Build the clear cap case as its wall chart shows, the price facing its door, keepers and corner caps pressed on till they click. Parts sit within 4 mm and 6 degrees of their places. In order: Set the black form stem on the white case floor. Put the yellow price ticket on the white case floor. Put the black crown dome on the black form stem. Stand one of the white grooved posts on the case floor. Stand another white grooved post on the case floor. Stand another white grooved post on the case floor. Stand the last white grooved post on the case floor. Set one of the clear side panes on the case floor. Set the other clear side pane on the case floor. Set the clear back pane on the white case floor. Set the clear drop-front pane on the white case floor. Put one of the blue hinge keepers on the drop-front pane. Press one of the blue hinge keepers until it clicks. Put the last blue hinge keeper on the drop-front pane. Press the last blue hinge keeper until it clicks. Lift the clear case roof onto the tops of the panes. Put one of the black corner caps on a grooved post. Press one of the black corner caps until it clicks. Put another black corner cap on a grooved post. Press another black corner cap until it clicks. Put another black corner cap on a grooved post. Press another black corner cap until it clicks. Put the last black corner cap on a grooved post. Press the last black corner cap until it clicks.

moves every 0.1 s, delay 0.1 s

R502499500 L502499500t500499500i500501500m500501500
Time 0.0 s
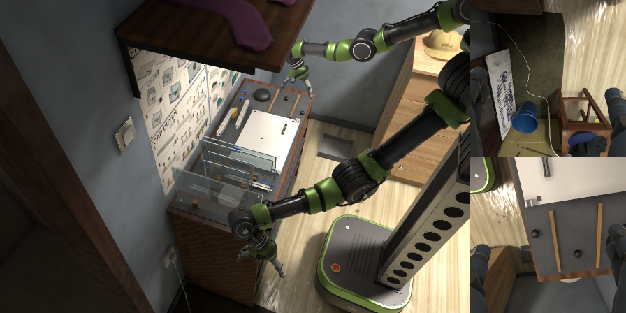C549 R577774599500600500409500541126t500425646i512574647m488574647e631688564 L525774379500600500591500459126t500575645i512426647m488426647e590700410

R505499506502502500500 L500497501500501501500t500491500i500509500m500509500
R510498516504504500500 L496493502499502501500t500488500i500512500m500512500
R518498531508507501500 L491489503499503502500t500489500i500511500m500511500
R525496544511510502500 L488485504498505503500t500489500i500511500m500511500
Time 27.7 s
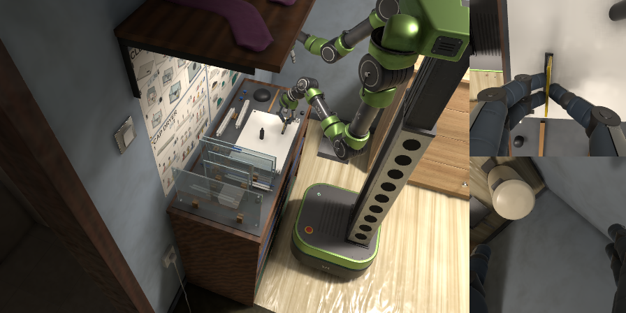C549 R576791710503584554438459567126t500425646i512574647m488574647e621735627 L564798574497600494408500538000t500508645i512492647m488493646e615752491

L500499500498502494500
L499499500497502494500
L500500500498501495500
L500500499
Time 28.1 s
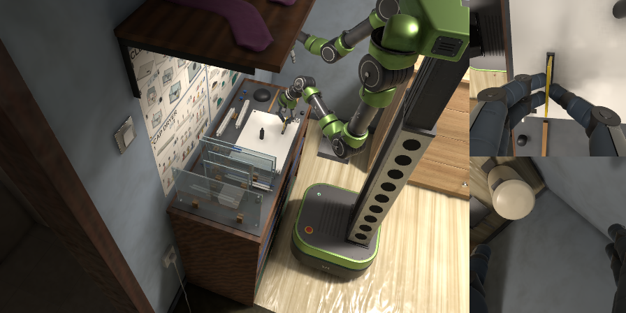C549 R576791710503584554438459567126t500425646i512574647m488574647e621735627 L564798574503600491408507540000t500508645i512492647m488493646e614752493

hold
hold
hold
L501500499501500501500
L501503499502500502500
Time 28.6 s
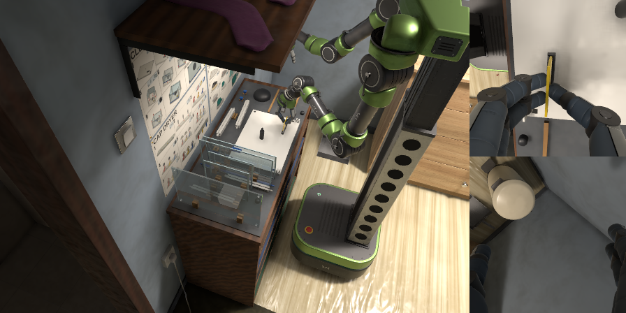C549 R576791710503584554438459567126t500425646i512574647m488574647e621735627 L564798574505599491409508540000t500508645i512492647m488493646e614752494

L501505498502500503500
L501506498502499503500
L501506499
L501506500t500493497i500507497
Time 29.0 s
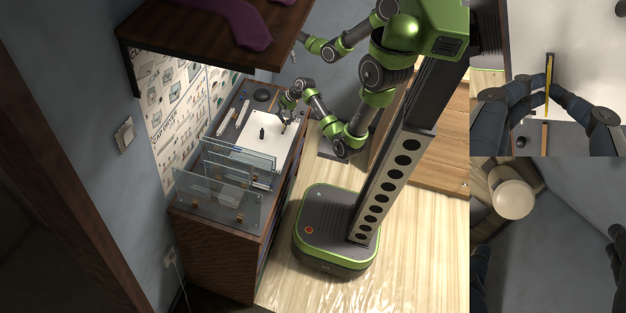C549 R576791710503584554438459567126t500425646i512574647m488574647e621735627 L564800574502600493408505539000t500508645i512492647m488493646e615752492

L500505500501500501500
L500504500503500500500
L500503498504500499500
L500503497505500498500
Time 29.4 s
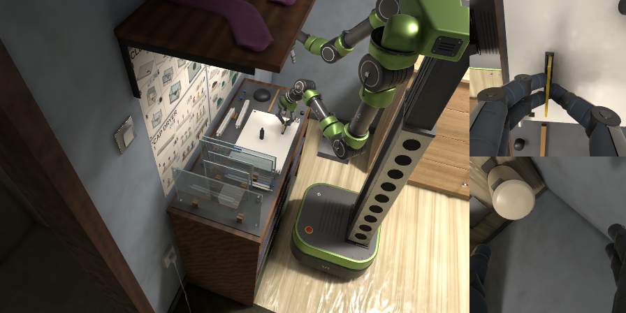C549 R576792710503584554438459567126t500425646i512574647m488574647e621735627 L564802574502600495408504539000t500508645i512492646m488493646e615752491

L500504497505500498500
L500505497
L500505498
hold
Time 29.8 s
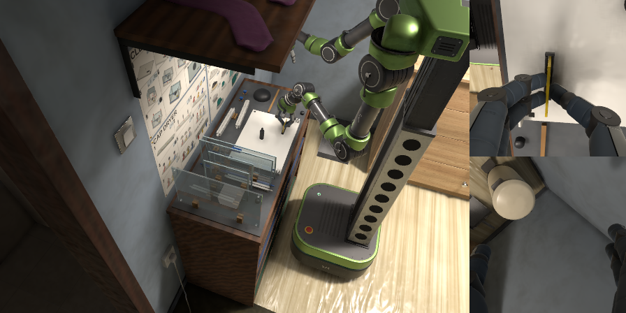C549 R576791710503584554438459567126t500425646i512574647m488574647e621735627 L564803574504600500408504539000t500508645i512492646m488493646e616752489

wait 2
Lt500495498i500505498m500505498
Lt500498499i500502499m500502499
Lt500501500i500499500m500499500
Lt500502500i500498500m500498500
Lt500503500i500497500m500497500
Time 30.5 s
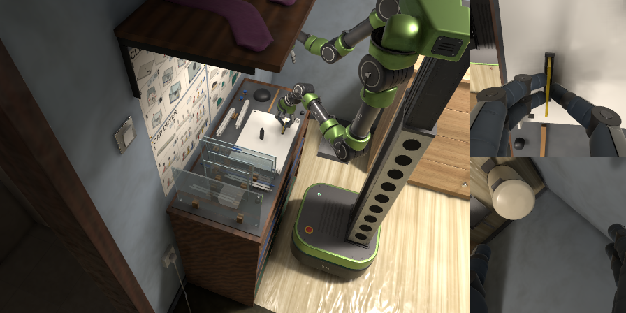C549 R576791710503584554438459567126t500425646i512574647m488574647e621735627 L564804574504600500408504539001t500509645i512491647m488492647e616752489

Lt500504500i500496500m500496500
Lt500506500i500494500m500493500
hold
hold
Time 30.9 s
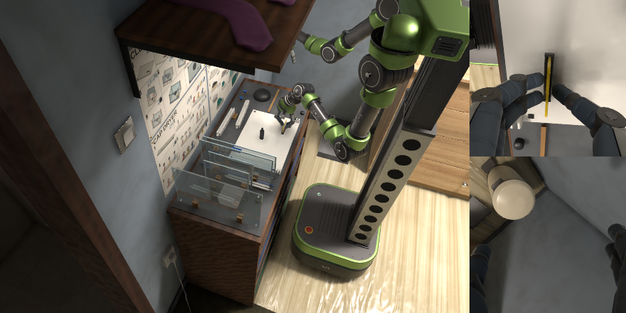C549 R576791710503584554438459567126t500425646i512574647m488574647e621735627 L564804574504600500408504539010t500514645i512487647m488487647e616752489

hold
L501497499
L500488499
L500478499
L499470499t500501501
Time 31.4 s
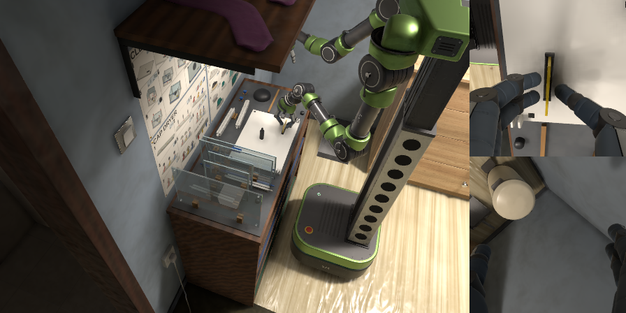C549 R576791710503584554438459567126t500425646i512574647m488574647e621735627 L564802574504600500408504539015t500516645i512484647m488484647e616752489

L499469499
L500477498
hold
hold
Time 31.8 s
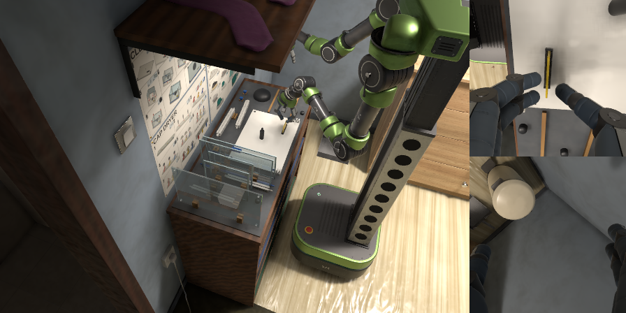C549 R576791710503584554438459567126t500425646i512574647m488574647e621735627 L564793574504600500408503539016t500517646i512484647m488484647e615752490

hold
L500499499
hold
R497500493500503502500t500503500i500499500m500499500
R489503484499509506500t500508503i500494502m500494502
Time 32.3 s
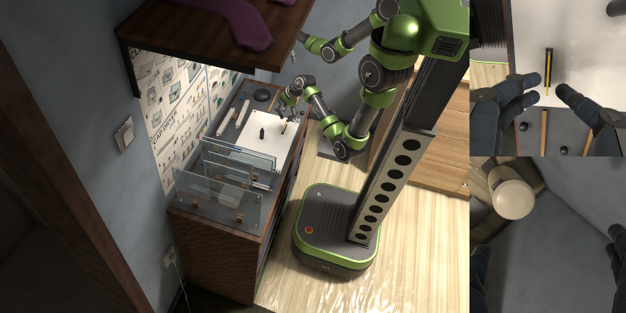C549 R576791710503584554438459567126t500425646i512574647m488574647e621735627 L564793574504600500408504539016t500517646i512484647m488484647e615752490

R479507470498518510500t500503500i500497500m500497500
R470509456495526514500t500506502i500495502m500495502
R465508445492532516500t500515503i500488503m500488503
R462504439489535516500t500500499i500500499m500500499
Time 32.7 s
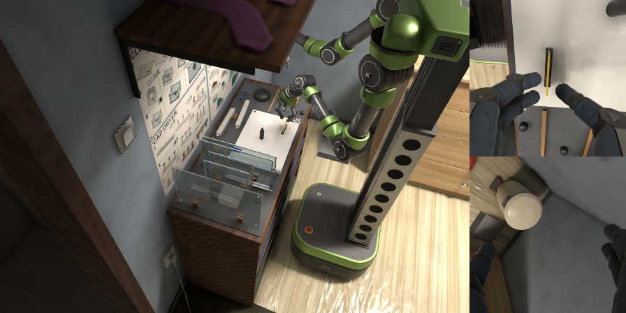C549 R568794700504586550459455579120t500431647i512569648m488569648e620736625 L564793574504600500408504539016t500517646i512484647m488484647e615752490

R463500435486536515500t500508501i500494501m500494501
R465497433483536513500t500491496i500506497m500506497
R466496431482535512500t500494498i500504498m500504498
R466497429481535512500
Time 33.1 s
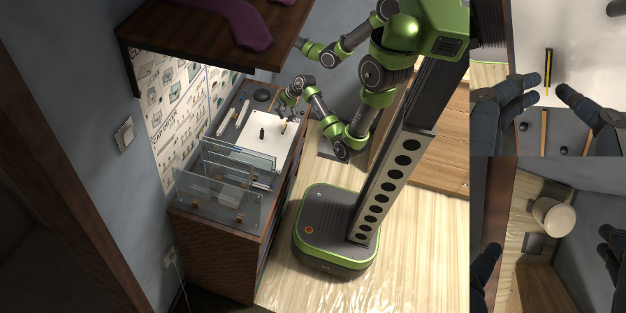C549 R556795678507594534502466594113t500435647i512565648m488565648e619737620 L564793573504600500408504539016t500517646i512484647m488484647e615752490

R467500429481535511500
R468503430481534511500
R472504438483530509500
R478503450487524508500
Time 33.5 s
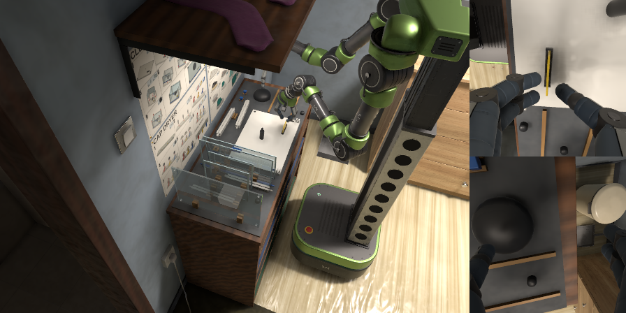C549 R545795654505599511542488590122t500430646i512569647m488569647e620740614 L564793573504600500408504539016t500517646i512484647m488484647e615752490

R485502466491516505500
R493501482
hold
hold
